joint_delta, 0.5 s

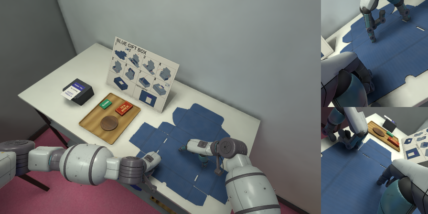R joints 57 36 -60 83 87 -64 -56, 668 -91 18, 0 1 -100, 5 100 1, 82, tips 21 -14 151, 22 124 154, 8 54 93. L joints 37 35 -62 119 11 -86 66, 504 44 -4, -8 1 -100, -100 0 8, 5, tips 24 -24 133, 30 -44 90, 8 -55 93. Torso joints 552. Camera 264 -98 883, 53 28 -80, 54 -84 7

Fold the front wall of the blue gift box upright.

R495495497483497505485485t498510502i501485503m500500500 L508497504491505503494501t500500500i500500500m500500501 T498
